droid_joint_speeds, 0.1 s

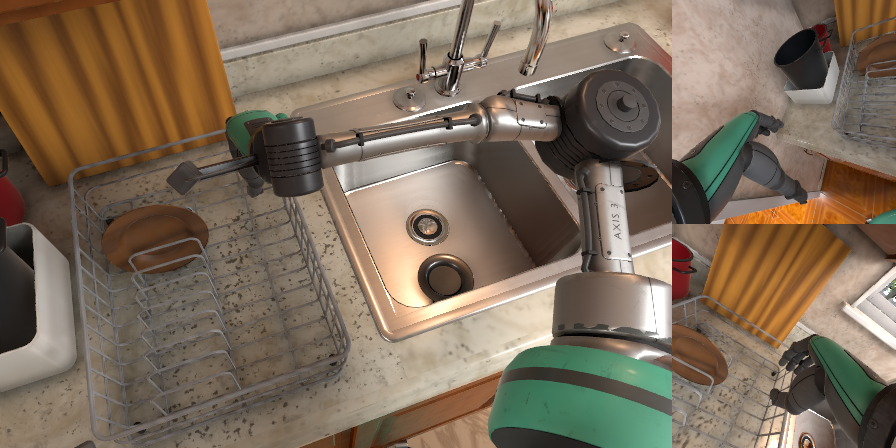R joints -42 107 64 118 61 -87 88, 512 -341 367, 19 -3 -98, 71 -69 16, 38, tips 15 20 124, 21 73 125, 4 73 125, -13 73 122, -28 76 109. L joints 121 42 -77 113 83 -98 70, 443 103 452, 0 0 -100, -100 0 0, 96, tips 15 12 123, 21 -106 124, 4 -106 125, -13 -107 122, -28 -104 102. Torso joints 240. Camera 220 -18 914, 23 -47 -85, -90 -43 -1

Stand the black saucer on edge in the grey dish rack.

[0.15, -0.79, -0.12, 0.34, -0.08, -0.09, -0.42, 0.61, 0.000, 0.000, 0.000, 0.000, 0.000, 0.000, 0.000, 0.000, 0.000, 0.000, 0.000, 0.000, 0.000, 0.000, 0.000, 0.00, 0.00, 0.00, -0.01, 0.00, 0.00, 0.00, 0.00, 0.000, 0.000, 0.000, 0.000, 0.000, 0.000, 0.000, 0.000, 0.000, 0.000, 0.000, 0.000, 0.000, 0.000, 0.000, 0.000]
